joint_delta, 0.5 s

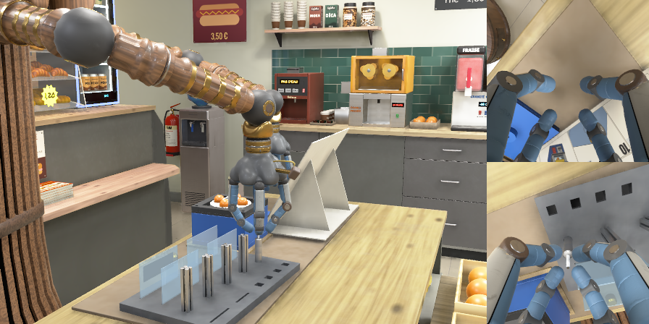R joints 40 83 -110 85 84 -69 -142, 746 -242 114, 0 0 -100, -99 -16 0, 26, tips 0 -25 177, 22 0 177, 0 21 177, -22 0 177. L joints 51 77 -106 86 77 -73 -66, 721 331 87, 0 0 -100, 27 96 0, 54, tips 0 36 179, 37 0 179, 0 -37 179, -36 0 179. Torso joints 515. Base. Camera 890 -1460 493, -14 97 -18, 99 14 -1

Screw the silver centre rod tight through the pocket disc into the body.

R492488483484495519497505t500499501i504500502m500504502r496500502 L500500500500500500500501t500501500i501500499m500500500r500500500 B500500500
